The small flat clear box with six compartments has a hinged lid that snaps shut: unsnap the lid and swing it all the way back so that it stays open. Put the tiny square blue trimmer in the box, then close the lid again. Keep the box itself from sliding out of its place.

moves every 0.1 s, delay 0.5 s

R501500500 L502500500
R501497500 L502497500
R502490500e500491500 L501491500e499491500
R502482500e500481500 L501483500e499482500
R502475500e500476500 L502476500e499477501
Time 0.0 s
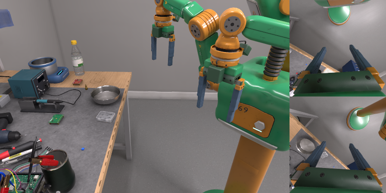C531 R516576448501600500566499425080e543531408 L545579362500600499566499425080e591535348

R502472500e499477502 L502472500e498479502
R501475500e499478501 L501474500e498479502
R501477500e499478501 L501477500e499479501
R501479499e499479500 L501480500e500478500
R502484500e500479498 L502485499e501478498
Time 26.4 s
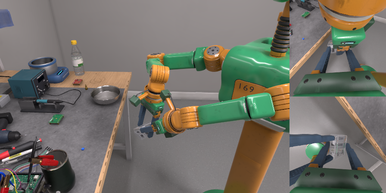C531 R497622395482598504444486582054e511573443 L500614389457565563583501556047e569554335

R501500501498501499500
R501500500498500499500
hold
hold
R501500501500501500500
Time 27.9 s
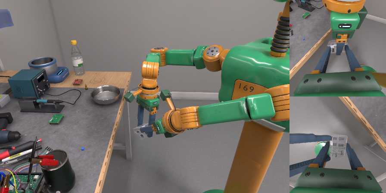C531 R497623395492599490444504583053e515570450 L500614389457564563583501556047e569554335

hold
hold
hold
R502499500
hold
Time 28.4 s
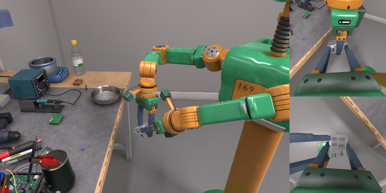C531 R497623395495599485444510582053e516569452 L500614389457564563583501556047e569554335

hold
hold
R502499500500500500508
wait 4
L501500500500500500513
hold
R501500499 L502500500
hold
hold
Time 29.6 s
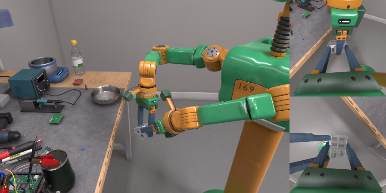C531 R497623395495599485444510582053e516569452 L500613389457564564583500556047e570554335

hold
R497499507 L510496488
R491499514500501500500 L519493475500500500520
R486500518500505501500 L529494464
R482501520501508501500 L536497460
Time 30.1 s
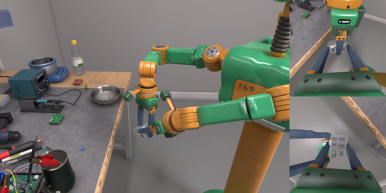C531 R497624395495599485444510582053e516569452 L500614389457564564583500556060e570554335

R479502521501512501500 L540499458499500499500
R476503522502515501500 L540500457
R474503523502517501500 L540500457
R474503522502517501500 L540500457
R475503522502517501500 L540501458
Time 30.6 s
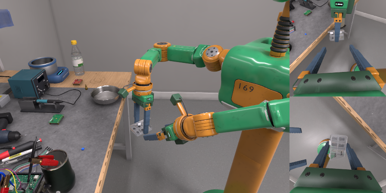C531 R491624401494599485449510585053e518566456 L511612376457564564583501556080e578549321

R475503522502517501500 L538501460
R475503522502517501500 L532500468
R474503522502517501500 L524501476
R474503522502517501500 L513501487
R474503522502517501500
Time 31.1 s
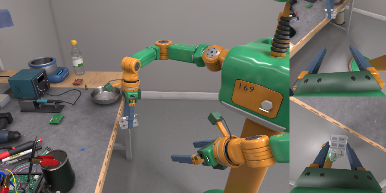C531 R478625413491599489475508596053e519565456 L530611354456564563582501557080e599547305

R475503522502516501500
R476503521502516501500
R479503518502514501500
R484505514502512501500
R491508508
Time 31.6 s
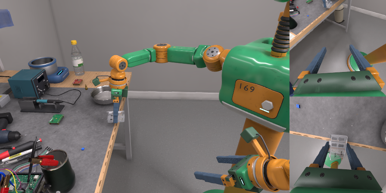C531 R464627424489599494504506600053e516569452 L540611344457564563583500556080e610548301

R497511503501503501500
R501509500
R502506499
R502503499
R501502500
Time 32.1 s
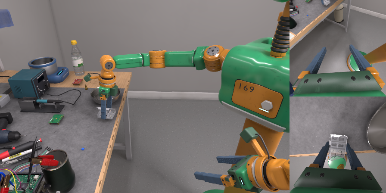C531 R454630433488599499526504597053e512571444 L540612344457565563583500556080e610548301

hold
R502500500
hold
hold
hold
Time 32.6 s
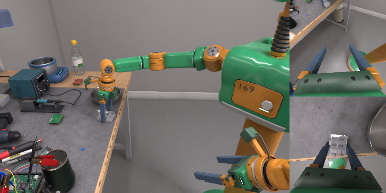C531 R454633433487599499527504596053e512573444 L540611344457565563583500556080e610548301

hold
L502500499
hold
L501500499
hold
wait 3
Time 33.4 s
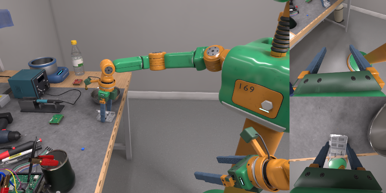C531 R454634433487599499527504596053e512573444 L540612344457565563583500556080e610548301

R502501500500500500516
hold
R502501501
hold
R502499501
R502487502
R502473501500499501500
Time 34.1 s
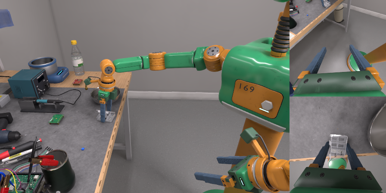C531 R454633432487599499527504596068e512573444 L540612343457565563583500556080e610548301

R503466499504498504500
R504468498509496507497
R505479498513494509500
R505490498514493509497
R505496498514493509500
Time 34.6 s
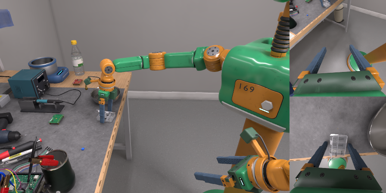C531 R454630433487599499527504596069e512571445 L540612344457565563583500556080e610548301

R505496497514493510497
R506496497514493510500
R506495497513493510497
R506495497513493510500
R505495497514493510497
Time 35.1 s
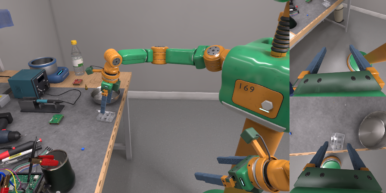C531 R456619432473595516518489598063e514568450 L540612344457565563583500556080e610548301

R505495496514494510500
R505495496514494510497
R505495496514493510500
R505496497514493510497e497504494
R506498497514493510500e497505493
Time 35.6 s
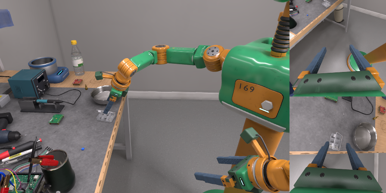C531 R458617430453582534510467594054e515569451 L540612344457565563583500556080e610548301

R506500497514493510497e498510492
R506503498514494510500
R507506499514494511497
R507510499514493510500
R507512499514493510497
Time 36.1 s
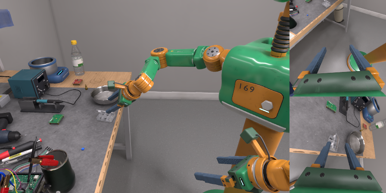C531 R460615428435561545507445583048e514572449 L540612344457565563583500556080e610548301

R507513500514493510500
R507512499513494509497
R506510499510495507500e506519494
R505507499507497505497e509518499
R504504501503498503500
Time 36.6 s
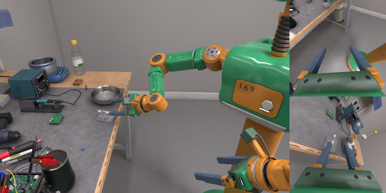C531 R463618427420535549510427568039e515580445 L540612344457565563583500556080e610548301

R502501501501499501497
hold
R501499500500500500497
hold
R501500500500500500497
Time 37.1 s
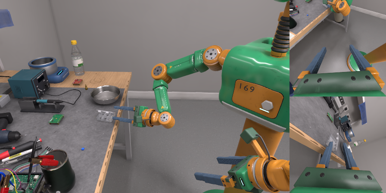C531 R465624427412515546515417554033e518589443 L540612344457565563583500556080e610548301

hold
R501499500500500500497
hold
R501499500500500500497
hold
